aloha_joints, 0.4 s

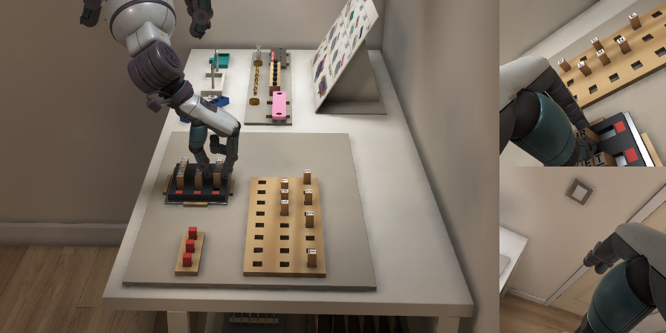R joints 99 50 -64 114 -114 94 -123, 669 -182 522, 0 0 -100, 100 0 0, 119, tips 21 -14 152, 30 130 154, 6 130 155. L joints 95 58 -120 113 28 -58 99, 627 305 60, 0 2 -100, -97 -25 0, 2, tips 22 -42 153, 24 -72 155, 9 -55 79. Torso joints 551. Camera 984 -1036 768, -19 87 -45, 98 21 -1
[1.660, 1.013, -2.102, 1.965, 0.482, -1.010, 1.722, 0.01, 0.022, -0.042, 0.153, 0.024, -0.072, 0.155, 0.009, -0.055, 0.079, 1.729, 0.873, -1.123, 1.985, -1.992, 1.645, -2.142, 1.00, 0.021, -0.014, 0.152, 0.030, 0.130, 0.154, 0.006, 0.130, 0.155, 0.551]

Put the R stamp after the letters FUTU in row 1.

[1.657, 1.015, -2.102, 1.963, 0.479, -1.007, 1.724, 0.00, 0.024, -0.048, 0.151, 0.025, -0.065, 0.153, 0.009, -0.055, 0.079, 1.729, 0.873, -1.123, 1.986, -1.992, 1.645, -2.142, 1.00, 0.021, -0.014, 0.152, 0.030, 0.130, 0.154, 0.006, 0.130, 0.155, 0.551]
